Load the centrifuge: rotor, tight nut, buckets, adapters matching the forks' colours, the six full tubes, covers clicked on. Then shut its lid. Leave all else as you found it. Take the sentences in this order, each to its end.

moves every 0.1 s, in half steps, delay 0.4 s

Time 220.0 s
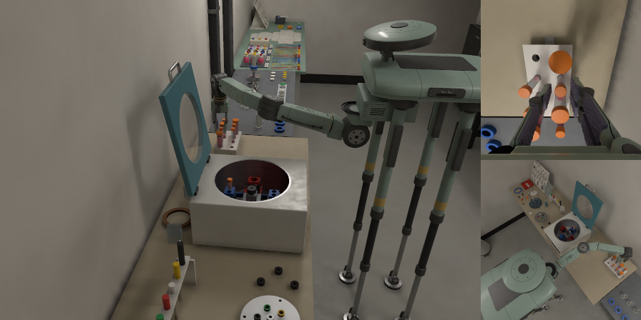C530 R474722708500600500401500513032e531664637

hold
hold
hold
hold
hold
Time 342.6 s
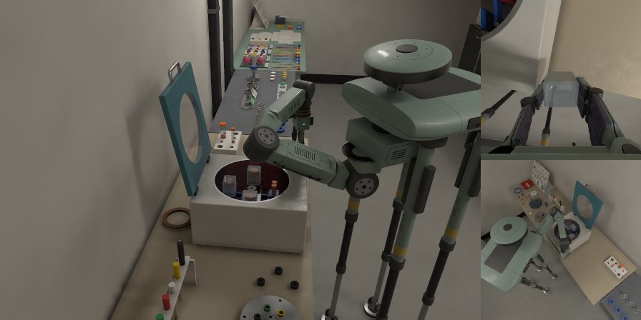C530 R558691608500600501491499600052e517649529

R456488394497512499500e549500371
R456488394497512499500e565492371
R455490397498512501500e573496380
R456494398498512501500e581496389
R464510417497510499500e570502414
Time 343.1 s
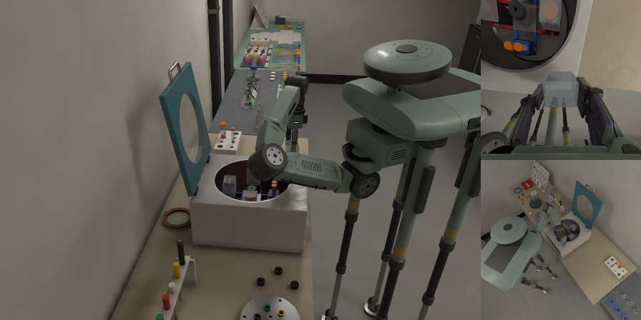C530 R547682583500600501502499600052e523652501

R474520441497506499500e555504437
R486522469498504501500e540496465
R494512490e525488483
R499506498e513488495
hold
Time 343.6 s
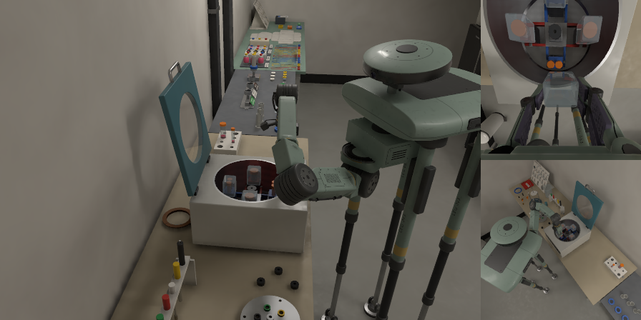C530 R537683560501600500512500599052e541652475

hold
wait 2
R489514502
R479528503501500502500
R474538504
R477540504
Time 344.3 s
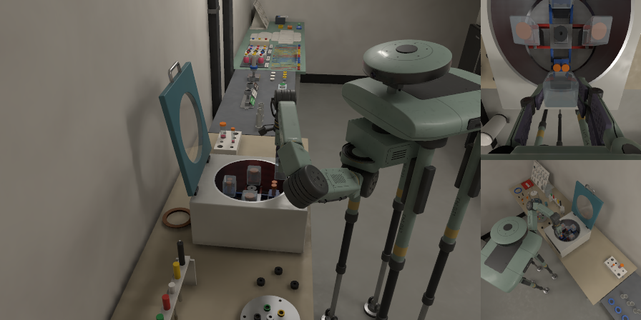C530 R537684559500600500512500599052e544651473

R485536502
R494528501
R500516500
hold
hold
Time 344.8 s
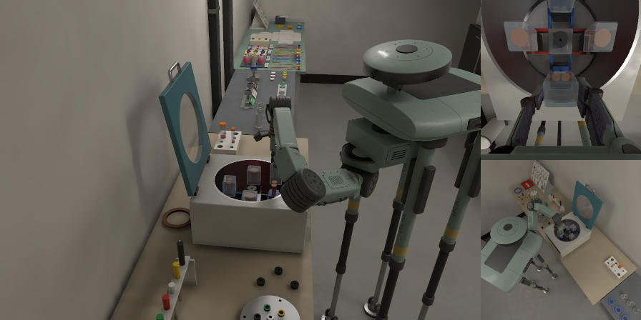C530 R532693559500600500512500599052e542655472

R500520500
R500538500
R500544500
R500538500
R500534500e495520496
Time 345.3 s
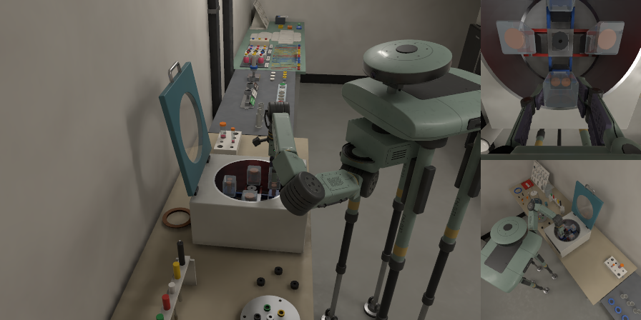C530 R531696559499600500512500599052e542656472

R500528500e495520496
R500516500
hold
hold
hold
